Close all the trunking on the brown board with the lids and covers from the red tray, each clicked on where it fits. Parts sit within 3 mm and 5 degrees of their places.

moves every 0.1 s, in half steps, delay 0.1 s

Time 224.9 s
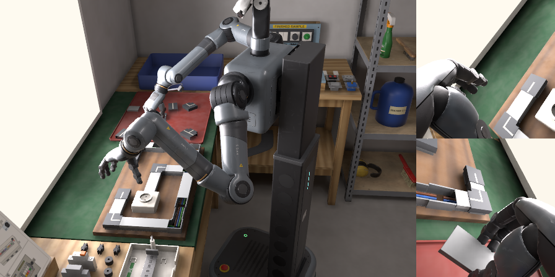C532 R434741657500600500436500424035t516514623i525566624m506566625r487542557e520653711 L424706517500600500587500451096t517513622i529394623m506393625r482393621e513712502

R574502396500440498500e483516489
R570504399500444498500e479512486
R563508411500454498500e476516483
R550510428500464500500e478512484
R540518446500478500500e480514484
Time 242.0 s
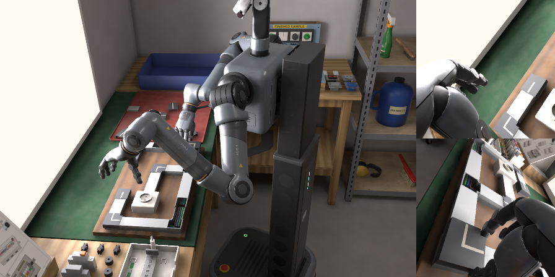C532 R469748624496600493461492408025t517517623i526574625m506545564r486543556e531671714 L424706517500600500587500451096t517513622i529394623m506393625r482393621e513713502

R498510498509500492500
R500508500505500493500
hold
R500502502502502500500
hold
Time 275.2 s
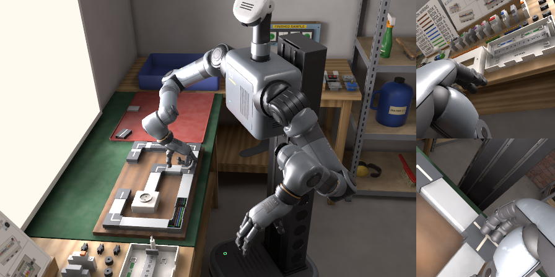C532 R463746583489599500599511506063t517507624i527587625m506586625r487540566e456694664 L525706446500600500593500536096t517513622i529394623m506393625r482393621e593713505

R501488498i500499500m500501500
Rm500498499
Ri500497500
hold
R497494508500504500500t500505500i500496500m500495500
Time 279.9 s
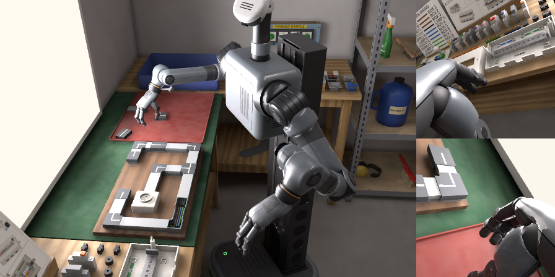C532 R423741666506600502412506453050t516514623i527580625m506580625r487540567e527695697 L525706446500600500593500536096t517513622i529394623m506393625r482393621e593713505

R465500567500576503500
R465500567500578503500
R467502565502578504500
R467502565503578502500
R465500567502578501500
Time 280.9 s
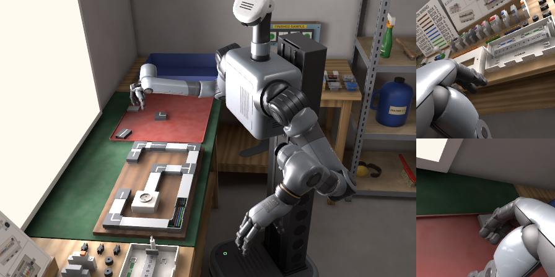C532 R405741705501600498444502583050t516514623i527580625m506580625r487540567e509713683 L525706446500600500593500536096t517513622i529394623m506393625r482393621e593713505

R458506576504576501500e398484484
R459516575503572500500
R461528566503564500500
R473536547503544500500
R483536528503522500500
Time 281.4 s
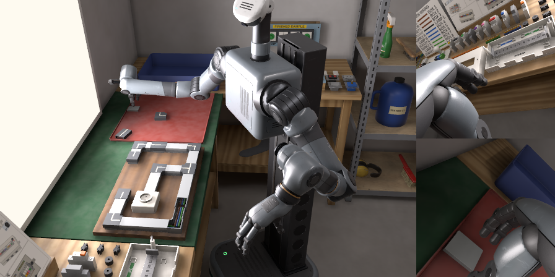C532 R395746725500600499506501600050t516514623i527580625m506580625r487540567e483709677 L525706446500600500593500536096t517513622i529394623m506393625r482393621e593713505

R490520513503508500500
hold
R498498499502500501500
hold
hold
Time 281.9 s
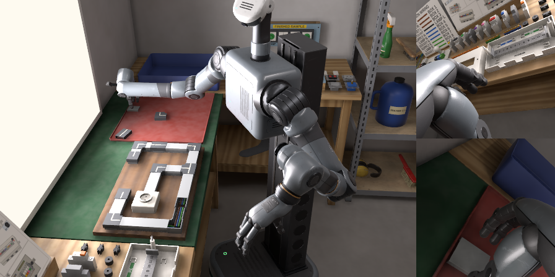C532 R394750728500600501512499599050t516514623i527580625m506580625r487540567e477706675 L525706446500600500593500536096t517513622i529394623m506393625r482393621e593713505

R494506501
R492512501498500499500
R494520501
R497526500
R500528500
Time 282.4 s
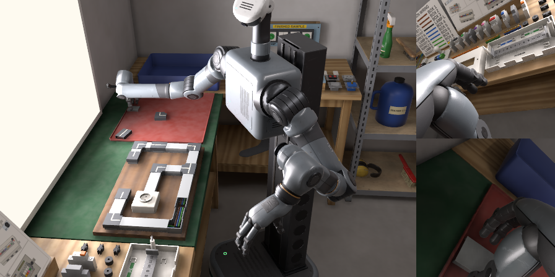C532 R393754728501600500512500599050t516514623i527580625m506580625r487540567e475706674 L525706446500600500593500536096t517513622i529394623m506393625r482393621e593713505

R500524500
R501514498
R501512498
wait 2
Rt500505500i500495500m500495500
hold
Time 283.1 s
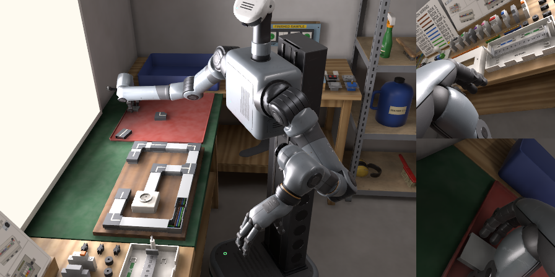C532 R393756728500600501512499599049t516514623i527580624m506580624r487540567e475706673 L525706446500600501593500536096t517513622i529394623m506393625r482393621e593713505

hold
Ri500495500m500495500
Rt501504500m500495500
Rt501504500i500495500
Rt501505500m500495500
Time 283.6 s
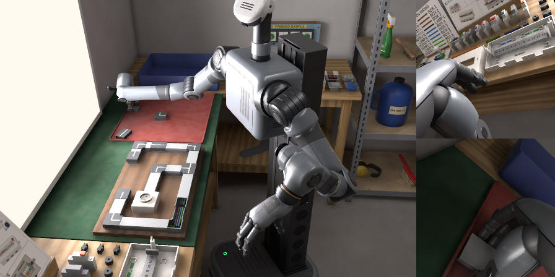C532 R392756728500600501512499599042t516516623i526576625m506573624r487540567e475706673 L525706446500600501593500536096t517513622i529394623m506393625r482393621e593713505

Rt501500500i500495500m500501500
Ri500495500m500501500
Ri500495500
Ri499495500
Ri499494500
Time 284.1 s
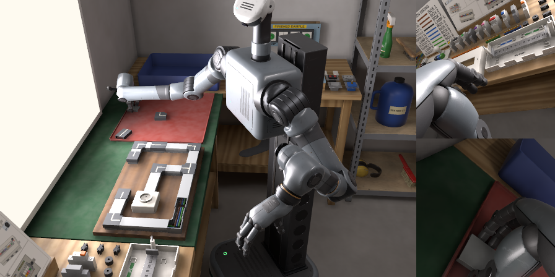C532 R392756728500600501512499599040t516515623i526572625m506572625r487540567e475706673 L525706446500600501593500536096t517513622i529394623m506393625r482393621e593713505

Rt501507499i500496499m500498499
Rt501520497i499491498m500492498r500500497
Rt502531492i499485495m500486495
Rt503533491i499482495m500485495r500500497
R501498498t503533490i498481494m500484494r500500497
R501472498498496499500r500500497
R500442484500484500500r500500497
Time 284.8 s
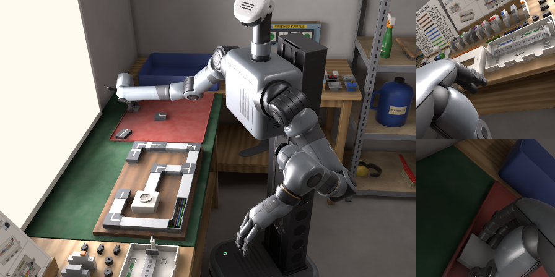C532 R393756728500600500512500599035t516519623i526570624m506571624r487540563e475706673 L525706446500600501593500536096t517513622i529394623m506393625r482393621e593713505

R501426453500464500500i499482495r500500497
R504436417500448500500e558520520
R504458391500438500500r500501497e564522515
R505482374500430500500e565524508
R507494368498426499500e562522505
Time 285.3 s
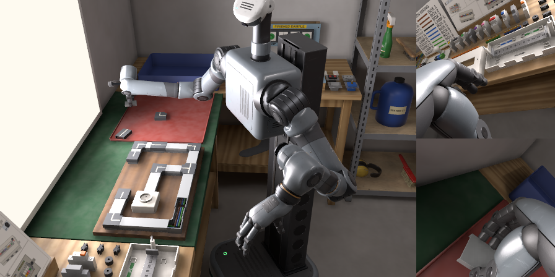C532 R393741712500600501476499597035t515519623i526570624m506571624r487541559e487710678 L525706446500600500593500536096t517513622i529394623m506393625r482393621e593713505

R511500369498424499500t505533490r500501499e557514509
R516500370500422500500e553506511
R517502371500422500500e546500513
R519502375498422499500e536496516
R521502376497420500500e528490519
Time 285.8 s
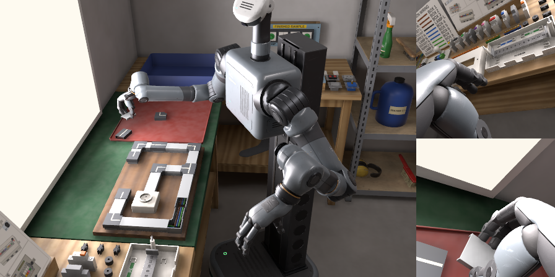C532 R396741677500600502419499558035t516519623i526570624m506570624r487542557e502713680 L525706446500600500593500536096t517513622i529394623m506393625r482393621e593712505

R524500379497420500500
R526500383498422499500
R529502383498422499500
R530502384498420499500
R530500387498420499500
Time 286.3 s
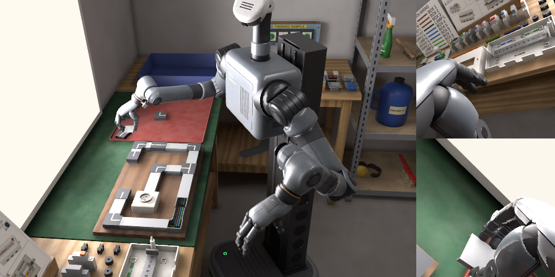C532 R403741644500600501401500489035t516519623i526570624m506570624r487542557e506710685 L525706446500600500593500536096t517513622i529394623m506393625r482393621e593713505

R532500388497422500500
R536502389498422499500
R539500388498420499500
R539500388498420499500
R541500390498422499500
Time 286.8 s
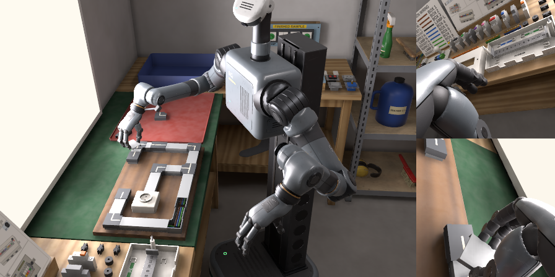C532 R412741614500600501434500425035t516519623i526570624m506570624r487542557e496704688 L525706446500600500593500536096t517513622i529394623m506393625r482393621e593713505

R544500392498422499500
R548500390498420499500e423502450
R551500390498422499500e422508434
R554500390500422497500e423508420
R556498389500422497500e426506409
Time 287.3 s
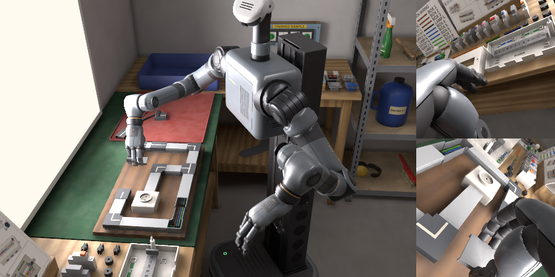C532 R425741584500600500502500400035t516519623i526570624m506570624r487542557e475703678 L525706446500600500593500536096t517513622i529394623m506393625r482393621e593713505

R560498387498422499500e431504397
R565500388500422500500e438500385
R568498388500424500500
R570498387500426500500
R574500390500428500500
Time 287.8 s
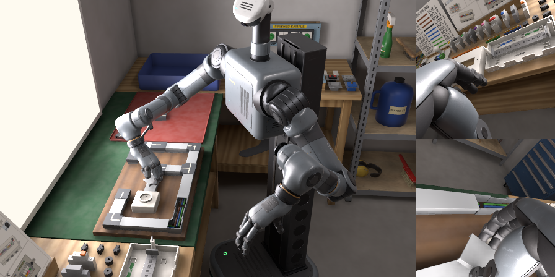C532 R441741554501600501569500427035t516519623i526570624m506570624r487542557e457703649 L525706446500600500593500536096t517513622i529394623m506393625r482393621e593713505

R575500394500432500500
R572502404498440499500
R563506420498450499500e505466390
R549514437500464500500e504462417
R535520456499482502500e509480443
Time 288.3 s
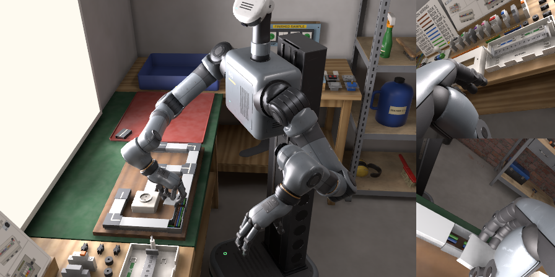C532 R460742527501600501598499479035t516519623i526570624m506570624r487542557e454696613 L525706446500600500593500536096t517513622i529394623m506393625r482393621e593713505

R520518475499492502500e511496470
R509508489e506500489
hold
hold
R493502502510502487500
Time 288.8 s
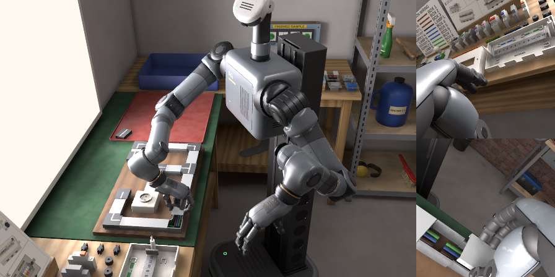C532 R465745520500600501599500489035t516519623i526570624m506570624r487542557e455693605 L525706446500600500593500536096t517513622i529394623m506393625r482393621e593713505

R489506501517502478500e507476462
R493508499512500484500e502474468
R498510499e498486486
R502508497e499496494
R505504497
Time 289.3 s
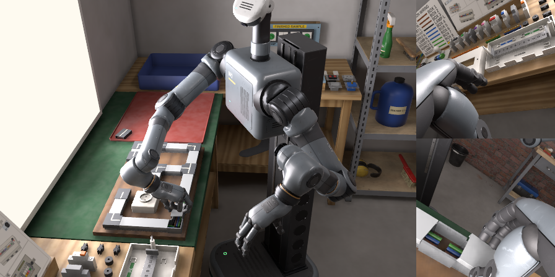C532 R464747520510599510599491488035t516519623i526570624m506570624r487542557e456689599 L525706446500600501593500536096t517513622i529394623m506393625r482393621e593713505

R504504498495500503500
R502506501489500507500
R502508504489500511500
R503506505490500515500
hold
